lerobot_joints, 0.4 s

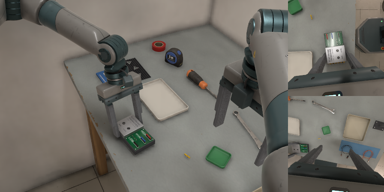R joints 100 21 -89 73 -82 98 -129, 708 -118 221, 0 0 -100, 2 -100 0, 115. L joints 92 46 -106 106 94 -62 -27, 593 196 23, 2 -26 -97, -99 -10 0, 75. Torso joints 624. Camera 321 -373 713, 37 65 -66, 87 -50 0
{"right_j1.pos": 100.4, "right_j2.pos": 21.1, "right_j3.pos": -88.6, "right_j4.pos": 73.1, "right_j5.pos": -82.3, "right_j6.pos": 97.7, "right_j7.pos": -128.7, "right_grip.pos": 90, "left_j1.pos": 92.3, "left_j2.pos": 46.1, "left_j3.pos": -106.4, "left_j4.pos": 105.7, "left_j5.pos": 94.4, "left_j6.pos": -61.8, "left_j7.pos": -27.0, "left_grip.pos": 58, "t1.pos": 623.6}

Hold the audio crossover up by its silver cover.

{"right_j1.pos": 99.5, "right_j2.pos": 17.2, "right_j3.pos": -87.4, "right_j4.pos": 79.9, "right_j5.pos": -82.2, "right_j6.pos": 96.5, "right_j7.pos": -132.4, "right_grip.pos": 73, "left_j1.pos": 95.5, "left_j2.pos": 45.8, "left_j3.pos": -103.5, "left_j4.pos": 104.6, "left_j5.pos": 99.6, "left_j6.pos": -67.1, "left_j7.pos": -34.1, "left_grip.pos": 51, "t1.pos": 623.7}
